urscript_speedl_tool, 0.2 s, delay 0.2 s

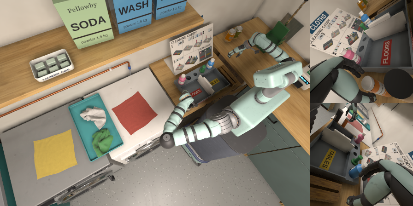R 666 1041 848, 0 100 0, -100 0 -10, 48, tips 12 9 104, 17 69 105, 4 70 106. L 266 1115 516, 0 100 0, -16 0 -99, 48, tips 13 -9 104, 18 -70 105, 4 -69 105. Base. Camera 1234, 4 92 39, 100 -4 0

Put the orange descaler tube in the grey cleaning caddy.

speedl(in_tool([0.001, -0.001, 0.000, 0.00, 0.00, 0.00]), a=5) # right
rq_move(103) # right
set_thumb([0.000, 0.000, 0.000]) # right
set_index([0.000, 0.000, 0.000]) # right
set_middle([0.000, 0.000, 0.000]) # right
speedl(in_tool([0.002, -0.001, 0.025, 0.00, 0.00, 0.00]), a=5) # left
rq_move(105) # left
set_thumb([0.000, 0.000, 0.000]) # left
set_index([0.000, 0.000, 0.000]) # left
set_middle([0.000, 0.000, 0.000]) # left
set_base([0.000, 0.000, 0.00])
